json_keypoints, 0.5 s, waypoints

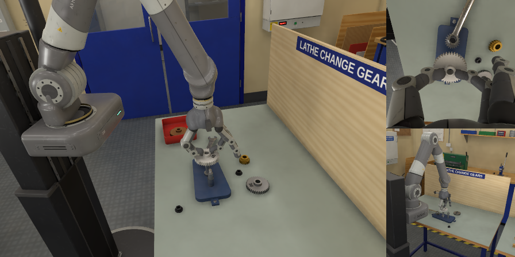R 459 49 108, 0 0 -100, 95 30 0, 19, tips 0 -23 158, 30 101 174, 0 19 160, -30 95 176. Base. Camera 544 -642 619, -15 85 -51, 99 12 -9
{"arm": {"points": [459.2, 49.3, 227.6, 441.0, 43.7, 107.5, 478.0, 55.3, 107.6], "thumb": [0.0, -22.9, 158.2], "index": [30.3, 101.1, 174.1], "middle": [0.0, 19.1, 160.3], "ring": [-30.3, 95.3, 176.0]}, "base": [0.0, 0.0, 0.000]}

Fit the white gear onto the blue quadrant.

{"arm": {"points": [459.4, 49.4, 215.0, 448.3, 46.0, 94.9, 471.3, 53.2, 95.0], "thumb": [0.0, -16.3, 154.9], "index": [30.3, 100.8, 174.3], "middle": [0.0, 9.1, 155.7]}}
